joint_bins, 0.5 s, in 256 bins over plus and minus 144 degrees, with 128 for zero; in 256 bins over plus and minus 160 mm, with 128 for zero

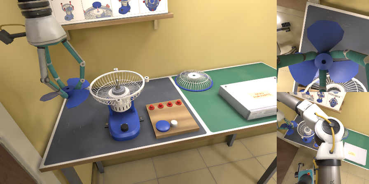R joints 85 15 -87 63 -96 88 -88, 623 18 211, 1 0 -100, 72 -69 1, 29, tips 0 -20 199, 19 11 199, -18 10 199. Torso joints 420. Base. Camera 182 63 454, 69 -45 -57, -59 -80 -8

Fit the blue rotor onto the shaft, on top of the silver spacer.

129 140 128 134 129 129 91 21 128 128 128 128 128 128 128 128 128 128 128 128 128
